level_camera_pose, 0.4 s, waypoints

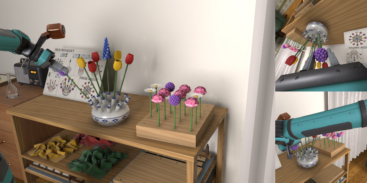R -347 320 1212, 71 67 22, -55 34 76, 39. Base. Camera 570, -2 34 94, 100 6 0
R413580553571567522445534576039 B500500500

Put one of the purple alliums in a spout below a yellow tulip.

R418587553571567522445534576000
